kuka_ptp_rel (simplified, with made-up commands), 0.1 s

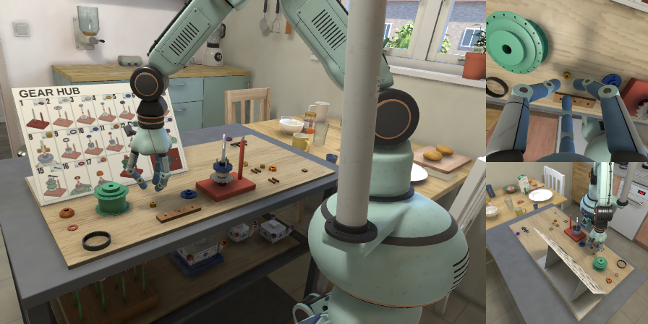R joints -40 32 103 -9 38 159, 366 321 79, 1 1 -100, -38 -93 -1, 25, tips 0 -20 146, 17 10 147, -18 10 146. Torso joints 264. Base. Camera -295 715 466, 62 -68 -39, -71 -70 8

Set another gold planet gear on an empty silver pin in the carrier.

PTP_REL {A1 0.05, A2 0.48, A3 -0.04, A4 -0.03, A5 -0.43, A6 -2.48}
GRIP(24.3)
